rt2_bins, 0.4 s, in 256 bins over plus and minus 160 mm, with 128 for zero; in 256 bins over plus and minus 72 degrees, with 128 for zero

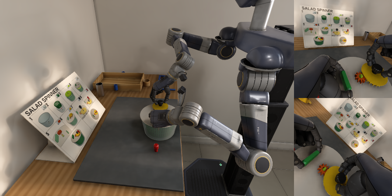R 438 80 165, 0 0 -100, 99 16 0, 29, tips 14 24 124, 24 68 125, 6 68 125, -10 43 56, -22 42 50. L 436 188 139, 1 -68 -73, -100 -1 0, 33, tips 15 -14 125, 15 -79 125, 6 -45 63, -10 -43 56, -22 -41 51. Base. Camera 408 833 637, 11 -85 -51, -99 -12 -2

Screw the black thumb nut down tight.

0 128 128 128 128 128 198 174 129 128 128 127 129 128 128 129 128 128 127 134 128 127 132 128 128 128 128 128 128 207 128 128 128 128 128 128 128 128 128 128 128 128 128 128 128 128 128 128
